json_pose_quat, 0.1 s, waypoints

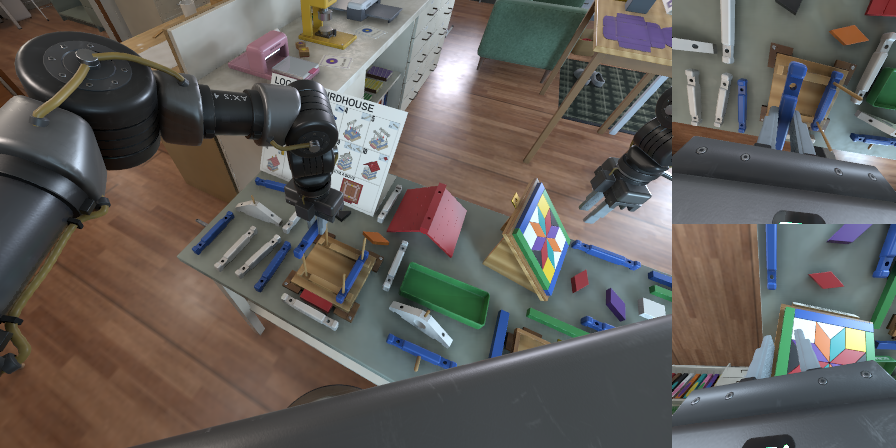R 416 -692 152, -1 1 -100, -91 42 1, 30. L 505 -53 159, 0 0 -100, -65 -76 0, 17. Base. Head -12 54. Camera 122 -16 692, 58 -12 -81, -21 -98 0
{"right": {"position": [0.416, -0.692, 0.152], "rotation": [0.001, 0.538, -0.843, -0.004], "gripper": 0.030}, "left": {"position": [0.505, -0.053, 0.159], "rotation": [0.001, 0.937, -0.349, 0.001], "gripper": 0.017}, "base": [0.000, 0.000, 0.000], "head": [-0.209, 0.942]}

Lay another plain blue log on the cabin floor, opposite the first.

{"right": {"position": [0.382, -0.753, 0.109], "rotation": [-0.003, 0.471, -0.882, -0.001]}, "left": {"position": [0.505, -0.052, 0.159], "rotation": [0.003, 0.938, -0.347, 0.001], "gripper": 0.009}, "base": [0.000, 0.000, -0.001], "head": [-0.205, 0.941]}
